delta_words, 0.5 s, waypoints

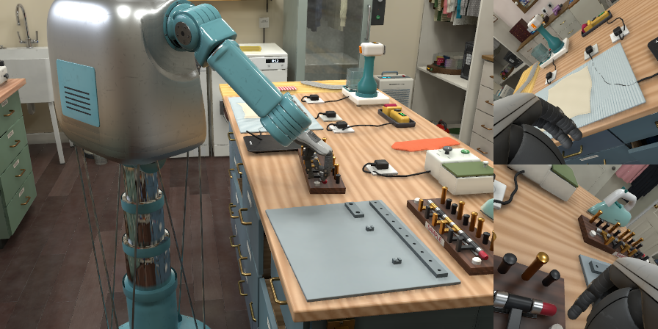R 205 579 1351, 0 100 0, 87 0 -50, 12, tips 15 28 124, 15 66 125, 7 43 74. L -232 409 1930, 0 100 0, -84 0 -54, 60, tips 15 -9 125, 21 -84 126, 4 -85 125. Base. Camera 632, 0 37 93, 100 0 0

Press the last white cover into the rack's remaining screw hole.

R down 3 tipaway 0 close 12t500508500i501491500m500500500 L right 0 open 1t500500500i500500500m500500500 B500500500
